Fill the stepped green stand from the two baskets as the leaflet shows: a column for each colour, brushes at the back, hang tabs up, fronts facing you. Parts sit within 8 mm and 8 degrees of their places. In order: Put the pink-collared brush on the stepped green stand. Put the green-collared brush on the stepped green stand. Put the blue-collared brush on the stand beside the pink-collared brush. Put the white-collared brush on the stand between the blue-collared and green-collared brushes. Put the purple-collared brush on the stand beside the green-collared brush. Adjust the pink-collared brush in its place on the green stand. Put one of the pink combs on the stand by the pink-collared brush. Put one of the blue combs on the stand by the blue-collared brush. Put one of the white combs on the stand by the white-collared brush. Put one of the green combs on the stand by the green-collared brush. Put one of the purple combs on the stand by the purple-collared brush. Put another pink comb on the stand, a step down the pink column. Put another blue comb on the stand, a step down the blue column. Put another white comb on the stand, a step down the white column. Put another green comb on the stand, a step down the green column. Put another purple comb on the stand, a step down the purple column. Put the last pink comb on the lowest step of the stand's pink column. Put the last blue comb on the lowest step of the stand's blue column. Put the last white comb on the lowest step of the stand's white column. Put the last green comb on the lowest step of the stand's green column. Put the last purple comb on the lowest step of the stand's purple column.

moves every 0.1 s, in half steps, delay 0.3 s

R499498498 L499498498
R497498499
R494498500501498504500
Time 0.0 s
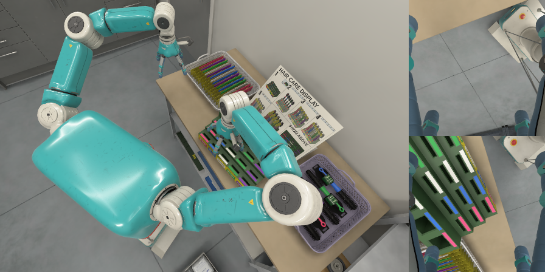C562 R523671338500600500417500555126t500427623i572500623m500572623r428500623e544604270 L465661421500600500584500445126t500573623i573500623m500427623r427500623e394620415

R485500501502494510500
R477502502504492516500
R470502505505488519500
R460500507508486527500
R452496509512484532500
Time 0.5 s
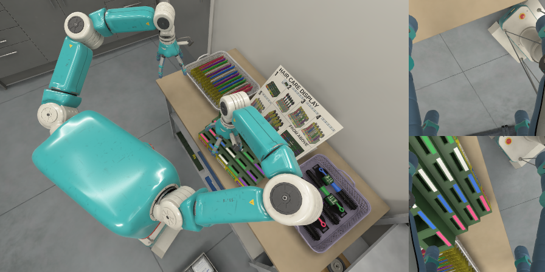C562 R521672338495600501415496553126t500427623i572500623m500572623r428500623e545604270 L465661421500600500584500445126t500573623i573500623m500427623r427500623e394620415

R447492511516482537500
R443486513520480542500
R442478517523482545500
R445468518528484547500
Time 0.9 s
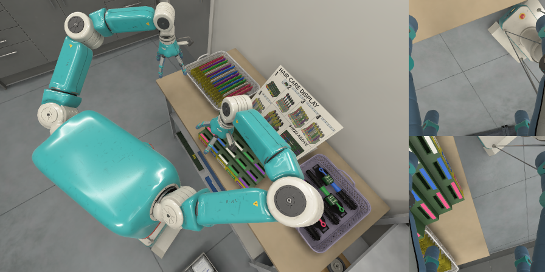C562 R511672341475597506413474542126t500427623i572500623m500572623r428500623e547607270 L465661421500600500584500445126t500573623i573500623m500427623r427500623e394620415

R448458521535488549500
R456446525540492549500
R468436529544498550500
R483428534547506546500
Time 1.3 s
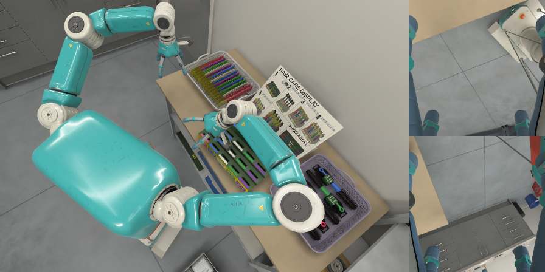C562 R499666345443580518423440523126t500427623i572500623m500572623r428500623e552614268 L465661421500600500584500445126t500573623i573500623m500427623r427500623e394620415

R501424536550514543500
R520422537551522539500
R543426535549532533500
R564432534547540527500
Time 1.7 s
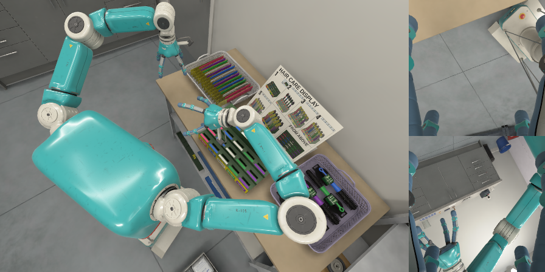C562 R492652353421546541449414497126t500427623i572500623m500572623r428500623e556622263 L465661421500600500584500445126t500573623i573500623m500427623r427500623e394620415

R582444531541548519500
R597458526532556512500
R610476519522560502500
R620492513511564494500
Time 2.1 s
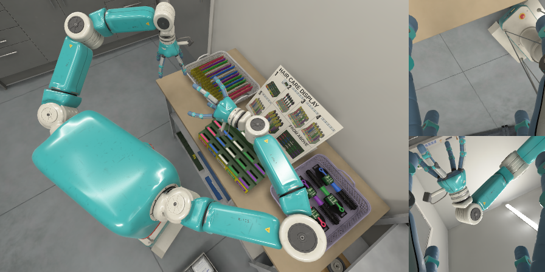C562 R504636362429509570465409476126t500427623i572500623m500572623r428500623e558630255 L465661421500600500584500445126t500573623i573500623m500427623r427500623e394620415

R624508507501564487500
R623522497490562478500
R623536486479558474500
R621546474469552469500
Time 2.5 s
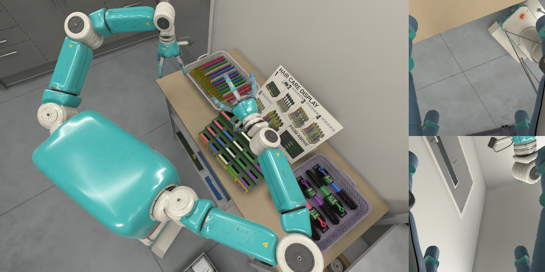C562 R529632366468497595454413482126t500427623i572500623m500572623r428500623e556635245 L465661421500600500584500445126t500573623i573500623m500427623r427500623e394620415

R619556464460546466500
R620560455454540464500
R614560445448532464500
R601558434443524468500
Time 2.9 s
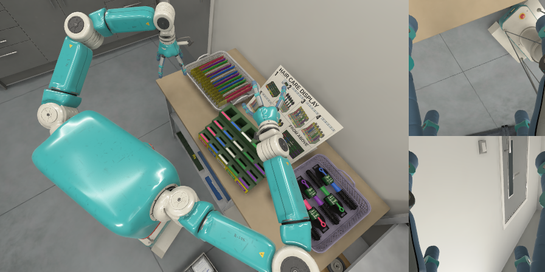C562 R557642362509517598437425519126t500427623i572500623m500572623r428500623e552634238 L465661421500600500584500445126t500573623i573500623m500427623r427500623e394620415

R588558427440516471500
R571556420438508478500e489494493
R555552418439500484500e491492493
R547554408434494488500e489490493
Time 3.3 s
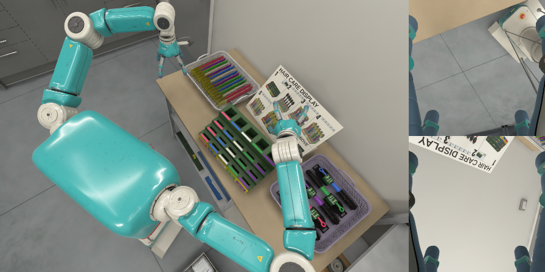C562 R581656349537547580430457557126t500427623i572500623m500572623r428500623e551634235 L465661421500600500584500445126t500573623i573500623m500427623r427500623e394620415

R530546410438488495500e492490495
R516536417445484501500e494492496
R507528423449480506500e494492496
R500526425452478509500
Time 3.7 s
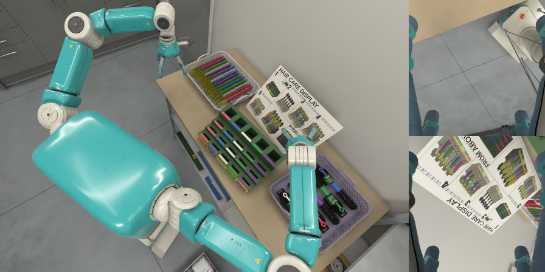C562 R593669331542573553427493568126t500427623i572500623m500572623r428500623e549633233 L465661421500600500584500445126t500573623i573500623m500427623r427500623e394620415

R494518432459476511500
R488512438464476513500
R483508442468476516500
R483504449472476517500
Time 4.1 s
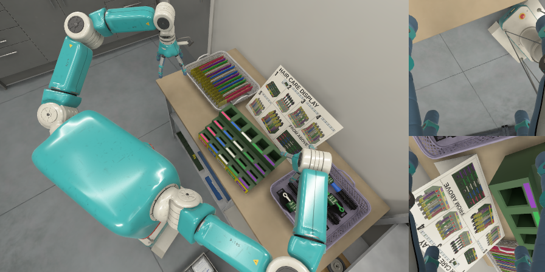C562 R593676314532590529417512555126t500427623i572500623m500572623r428500623e547631232 L465661421500600500584500445126t500573623i573500623m500427623r427500623e394620415

R483500455477476517500e494492500
R483498461480478516500
R483496466484480514500
R484492474490482512500
